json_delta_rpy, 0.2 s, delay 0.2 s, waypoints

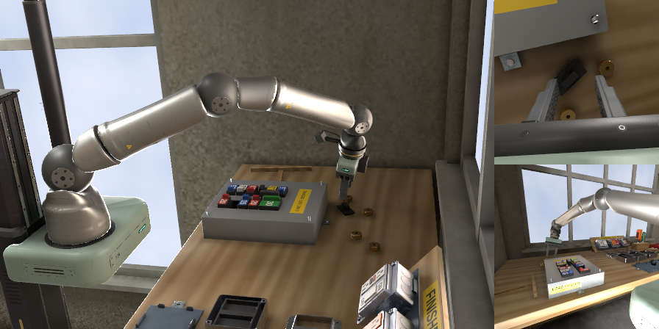R 630 361 69, -16 26 -95, 13 96 24, 44. Camera 779 -1079 703, -26 90 -36, 97 25 -7

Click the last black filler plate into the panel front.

{"arm": {"position": {"x": -0.5, "y": 1.9, "z": -12.0}, "rotation": {"roll": -12.9, "pitch": -9.3, "yaw": 31.6}}}
